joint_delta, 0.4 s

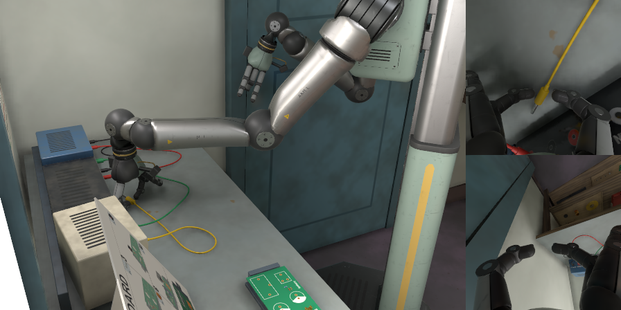R joints 4 10 -22 132 20 -108 -104, 481 -150 178, 40 8 -91, -32 94 -6, 24, tips 0 -22 129, 23 103 129, 0 20 131, -23 102 129. L joints 30 7 22 64 -31 -96 -86, 609 379 4, 0 -4 -100, 6 100 -4, 24, tips 0 22 129, 23 -102 130, 0 -20 130, -23 -102 129. Torso joints 754. Base. Camera -38 1271 691, 33 -83 -45, -93 -37 0

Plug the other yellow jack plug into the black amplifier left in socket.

R501500500499500500500499t500500500i500500500m500501500r500500500 L502503496490501508501501t500500500i500499499m500499500r500500500 B500500500
